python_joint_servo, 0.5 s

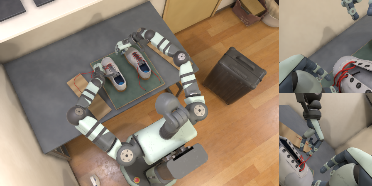R joints 100 23 73 50 33 -50 -107, 642 -70 926, 4 31 -95, 24 92 31, 9, tips 13 24 105, 13 54 105, 5 37 63, -8 34 56. L joints 109 28 56 94 26 19 -26, 624 61 859, 15 -34 -93, -98 6 -18, 6, tips 13 -26 104, 13 -52 105, 5 -37 62, -8 -34 55. Torso joints 640. Base. Camera -30 280 2260, 27 -23 -94, -51 -86 6
right.servo_j([1.751, 0.394, 1.276, 0.869, 0.577, -0.876, -1.865])
right.gripper.move(0.009)
right.move_thumb(0.013, 0.024, 0.105)
right.move_index(0.013, 0.054, 0.105)
right.move_middle(0.005, 0.037, 0.063)
right.move_ring(-0.008, 0.034, 0.056)
left.servo_j([1.900, 0.482, 0.975, 1.634, 0.449, 0.337, -0.448])
left.gripper.move(0.006)
left.move_thumb(0.013, -0.026, 0.104)
left.move_index(0.013, -0.052, 0.105)
left.move_middle(0.005, -0.037, 0.062)
left.move_ring(-0.008, -0.034, 0.055)
torso.move(0.640)
base.move(0.000, 0.000, 0.000)

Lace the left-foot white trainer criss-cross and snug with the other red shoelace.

right.gripper.move(0.010)
right.move_index(0.013, 0.055, 0.105)
left.servo_j([1.984, 0.357, 0.994, 1.598, 0.667, 0.300, -0.335])
left.move_thumb(0.012, -0.025, 0.105)
left.move_index(0.013, -0.053, 0.105)
left.move_middle(0.005, -0.036, 0.062)
